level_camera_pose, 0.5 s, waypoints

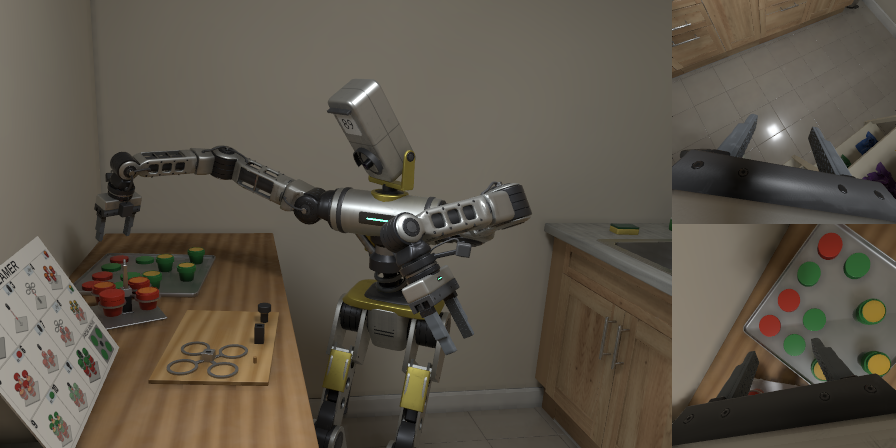R -602 440 1549, -27 94 19, 60 1 80, 74. L 230 428 927, 49 81 -32, -55 0 -83, 72. Base. Camera 607, 1 24 97, 100 -4 0
R350610637473594519560501580074 L558607482549581468445500417072 B500500500

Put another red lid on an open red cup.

R334624683461589524554501584074
